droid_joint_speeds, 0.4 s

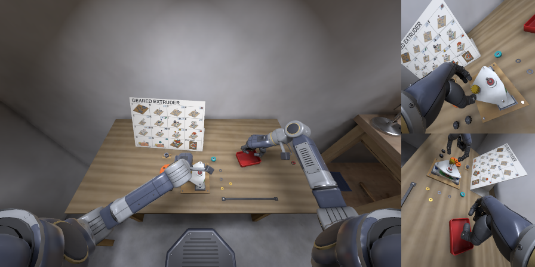R joints 61 43 -64 80 72 -84 -66, 480 -251 127, 0 0 -100, 34 94 0, 11, tips 17 28 106, 17 66 107, 6 43 74, -10 40 66, -21 39 59. L joints 47 27 -99 109 -5 -84 59, 413 56 108, 0 0 -100, -100 -1 0, 39, tips 15 -20 124, 24 -73 125, 7 -74 125, -10 -40 66, -21 -39 59. Torso joints 716. Base. Head 0 50. Camera 110 -1 733, 64 0 -77, 0 -100 0

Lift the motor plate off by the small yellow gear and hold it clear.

[0.00, 0.00, 0.00, 0.00, 0.00, 0.00, 0.00, 0.88, 0.000, 0.000, 0.000, 0.000, 0.000, 0.000, 0.000, 0.000, 0.000, 0.000, 0.000, 0.000, 0.000, 0.000, 0.000, 0.02, 0.00, -0.03, -0.02, -0.01, 0.03, 0.00, 0.60, 0.000, 0.000, 0.000, 0.000, 0.000, 0.000, 0.000, 0.000, 0.000, 0.000, 0.000, 0.000, 0.000, 0.000, 0.000, 0.000, 0.000, 0.000, 0.000, 0.00, 0.00]
